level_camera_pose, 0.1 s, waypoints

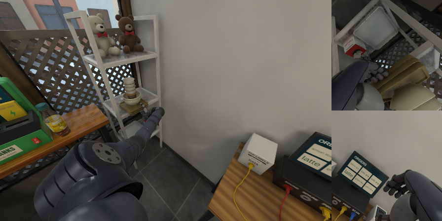R 574 290 -60, 29 89 34, 57 -45 68, 46, tips 15 16 124, 21 77 126, 4 77 125, -13 78 122, -27 79 109. L -206 553 747, -70 -20 68, 15 -98 -14, 77, tips 15 -1 125, 21 -93 125, 4 -93 125, -13 -94 122, -27 -93 108. Base. Head 45 38. Camera 1509, 0 61 79, 100 0 0
R643573235529589534557455568046t500500500i500500500m500500500r500500500l500500500 L449638437430480568515402486077t500500500i500500500m500500500r500500500l500500500 B500500500 E500500

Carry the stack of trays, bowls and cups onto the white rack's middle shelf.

R643572235529589535557455569046t501500500i499500500 L446638439430479568516402486078i500499500m500499500l500499500
